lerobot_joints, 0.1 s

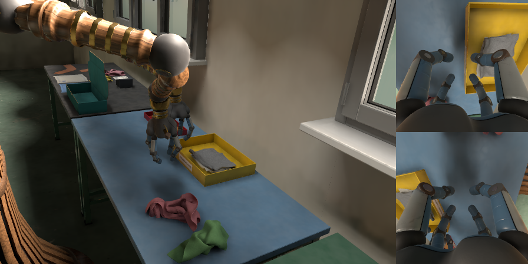R joints 42 83 -124 112 62 -61 -43, 579 -169 153, 10 0 -99, -56 83 -6, 56, tips 0 -38 179, 38 0 179, 0 38 179, -38 0 179. L joints 19 68 -101 80 64 -74 -67, 713 -10 153, 10 1 -100, 70 71 7, 64, tips 0 42 179, 42 0 179, 0 -42 179, -42 0 179. Torso joints 547. Base. Camera 84 -1303 808, 46 79 -40, 88 -47 6
{"right_j1.pos": 41.6, "right_j2.pos": 82.6, "right_j3.pos": -124.2, "right_j4.pos": 111.7, "right_j5.pos": 61.6, "right_j6.pos": -61.2, "right_j7.pos": -43.2, "right_grip.pos": 29, "right_thumb_x.pos": 0.0, "right_thumb_y.pos": -37.6, "right_thumb_z.pos": 179.0, "right_index_x.pos": 37.8, "right_index_y.pos": -0.3, "right_index_z.pos": 179.1, "right_middle_x.pos": -0.1, "right_middle_y.pos": 37.9, "right_middle_z.pos": 178.8, "right_ring_x.pos": -37.9, "right_ring_y.pos": -0.1, "right_ring_z.pos": 178.7, "left_j1.pos": 18.9, "left_j2.pos": 68.2, "left_j3.pos": -101.4, "left_j4.pos": 80.3, "left_j5.pos": 64.1, "left_j6.pos": -73.9, "left_j7.pos": -67.1, "left_grip.pos": 33, "left_thumb_x.pos": 0.0, "left_thumb_y.pos": 41.7, "left_thumb_z.pos": 178.9, "left_index_x.pos": 41.5, "left_index_y.pos": 0.1, "left_index_z.pos": 179.1, "left_middle_x.pos": -0.3, "left_middle_y.pos": -41.9, "left_middle_z.pos": 179.3, "left_ring_x.pos": -41.6, "left_ring_y.pos": 0.2, "left_ring_z.pos": 179.1, "t1.pos": 547.3, "forward.pos": 0.0, "left.pos": 0.0, "turn_left.pos": 0.0}

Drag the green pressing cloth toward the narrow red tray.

{"right_j1.pos": 41.5, "right_j2.pos": 81.3, "right_j3.pos": -124.9, "right_j4.pos": 114.7, "right_j5.pos": 60.9, "right_j6.pos": -63.1, "right_j7.pos": -38.5, "right_grip.pos": 29, "right_thumb_x.pos": 0.0, "right_thumb_y.pos": -37.3, "right_thumb_z.pos": 179.7, "right_index_x.pos": 37.5, "right_index_y.pos": -0.5, "right_index_z.pos": 178.9, "right_middle_x.pos": -0.3, "right_middle_y.pos": 38.1, "right_middle_z.pos": 178.3, "right_ring_x.pos": -37.9, "right_ring_y.pos": -0.2, "right_ring_z.pos": 179.3, "left_j1.pos": 17.7, "left_j2.pos": 67.6, "left_j3.pos": -101.1, "left_j4.pos": 80.4, "left_j5.pos": 65.0, "left_j6.pos": -74.9, "left_j7.pos": -66.3, "left_grip.pos": 33, "left_thumb_x.pos": 0.0, "left_thumb_y.pos": 42.2, "left_thumb_z.pos": 179.2, "left_index_x.pos": 41.6, "left_index_y.pos": 0.2, "left_index_z.pos": 179.0, "left_middle_x.pos": -0.4, "left_middle_y.pos": -42.0, "left_middle_z.pos": 179.2, "left_ring_x.pos": -42.0, "left_ring_y.pos": 0.5, "left_ring_z.pos": 179.0, "t1.pos": 547.5, "forward.pos": 0.0, "left.pos": 0.0, "turn_left.pos": 0.0}
